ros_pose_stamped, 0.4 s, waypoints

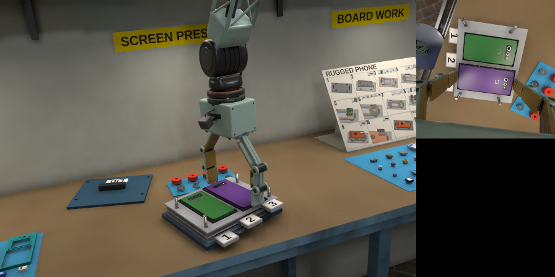R 140 -679 853, 0 0 -100, 30 -95 0, 165. Base. Camera 442 106 1277, -29 -91 -31, -94 33 -9
pose: {position: {x: 0.1399, y: -0.6794, z: 0.8529}, orientation: {x: -0.989, y: -0.151, z: 0.001, w: 0.002}}
gripper: {position: 0.1649}
base: {forward: 0.0000, left: 0.0000, turn_left: 0.000}

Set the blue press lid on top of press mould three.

pose: {position: {x: 0.1397, y: -0.6791, z: 0.8618}, orientation: {x: -0.989, y: -0.151, z: 0.001, w: 0.002}}
